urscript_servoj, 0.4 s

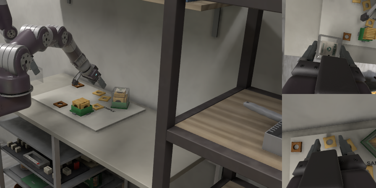R joints -27 75 13 45 118 -15 -100, 687 66 73, 66 7 -75, 7 -100 -3, 63. L joints 7 -7 54 117 -20 -12 12, 388 214 179, 45 -2 -89, -3 -100 0, 76. Torso joints 818. Base. Camera -571 -1322 796, 70 61 -38, 67 -74 5
servoj([-0.4636, 1.3126, 0.2287, 0.7828, 2.0524, -0.2688, -1.7444]) # right
rq_move(85) # right
servoj([0.1227, -0.1228, 0.9461, 2.0457, -0.3544, -0.2033, 0.2084]) # left
rq_move(49) # left
set_torso([0.818])
set_base([0.000, 0.000, 0.0000])

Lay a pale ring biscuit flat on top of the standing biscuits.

servoj([-0.4711, 1.3977, 0.1885, 0.7189, 2.0407, -0.2853, -1.7584]) # right
rq_move(84) # right
servoj([0.1237, -0.1202, 0.9433, 2.0476, -0.3592, -0.2048, 0.2124]) # left
rq_move(56) # left
set_base([0.000, 0.000, -0.0001])
